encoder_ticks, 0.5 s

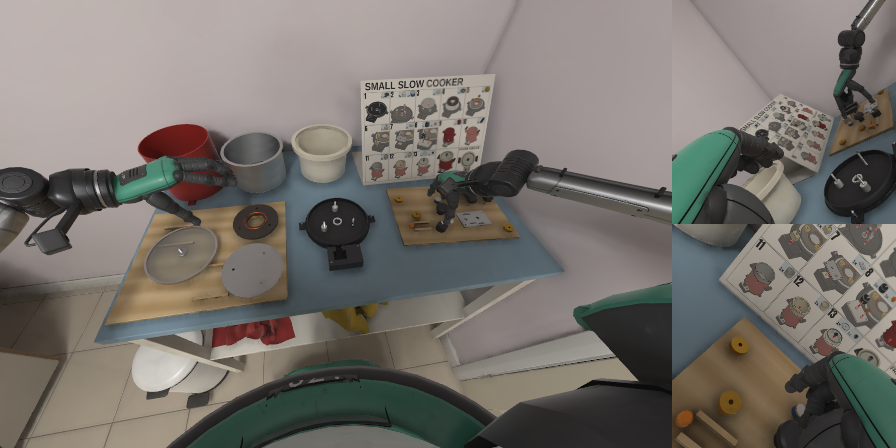R joints 52 84 -67 115 49 -45 44, 468 -356 70, 2 -4 -100, 100 3 2, 59, tips 16 -3 124, 15 97 126, 6 44 75, -10 40 66, -22 39 60. L joints 14 59 -10 109 122 -55 -63, 446 178 192, 20 -55 -81, -27 76 -59, 96, tips 15 12 123, 21 -106 124, 4 -106 125, -13 -107 122, -28 -104 102. Torso joints 314. Base. Head -9 48. Camera 102 -12 513, 61 -10 -79, -16 -99 1
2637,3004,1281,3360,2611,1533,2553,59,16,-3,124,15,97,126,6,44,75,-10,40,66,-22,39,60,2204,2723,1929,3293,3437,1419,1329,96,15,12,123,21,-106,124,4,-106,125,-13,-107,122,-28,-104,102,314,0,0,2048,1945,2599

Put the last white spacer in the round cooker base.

2612,3040,1263,3409,2472,1569,2464,27,15,21,124,15,78,126,6,43,75,-10,40,66,-21,39,60,2204,2724,1929,3293,3437,1419,1329,96,15,12,123,21,-106,124,4,-106,125,-13,-107,122,-28,-104,102,314,0,0,2048,1945,2599
